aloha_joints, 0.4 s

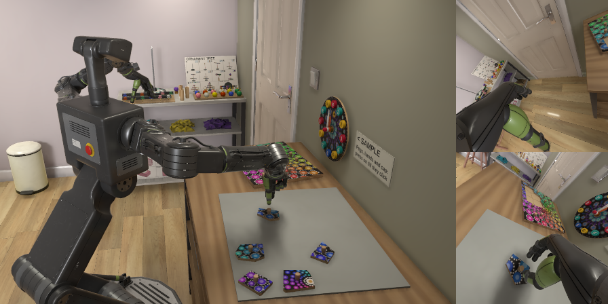R joints 68 119 -81 101 131 -56 -61, 263 -547 76, 0 1 -100, 86 50 0, 26, tips 15 26 124, 23 67 125, 6 67 125, -10 41 66, -21 39 59. L joints 88 67 -53 125 79 -99 53, 411 269 235, 0 0 -100, -100 0 0, 96, tips 15 12 123, 21 -106 124, 4 -106 125, -13 -107 122, -28 -104 102. Torso joints 366. Base. Camera -719 -1185 748, 70 59 -40, 64 -77 0
[1.540, 1.162, -0.917, 2.186, 1.377, -1.730, 0.924, 1.00, 0.015, 0.012, 0.123, 0.021, -0.106, 0.124, 0.004, -0.106, 0.125, -0.013, -0.107, 0.122, -0.028, -0.104, 0.102, 1.189, 2.079, -1.408, 1.765, 2.294, -0.986, -1.071, 0.27, 0.015, 0.026, 0.124, 0.023, 0.067, 0.125, 0.006, 0.067, 0.125, -0.010, 0.041, 0.066, -0.021, 0.039, 0.059, 0.366, 0.000, 0.000, 0.000]

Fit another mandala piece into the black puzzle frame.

[1.540, 1.162, -0.917, 2.186, 1.377, -1.730, 0.924, 1.00, 0.015, 0.012, 0.123, 0.021, -0.106, 0.124, 0.004, -0.106, 0.125, -0.013, -0.107, 0.122, -0.028, -0.104, 0.102, 1.187, 2.080, -1.423, 1.762, 2.290, -0.978, -1.077, 0.27, 0.015, 0.026, 0.124, 0.023, 0.068, 0.125, 0.006, 0.068, 0.125, -0.010, 0.040, 0.066, -0.022, 0.039, 0.059, 0.366, 0.000, 0.000, 0.000]
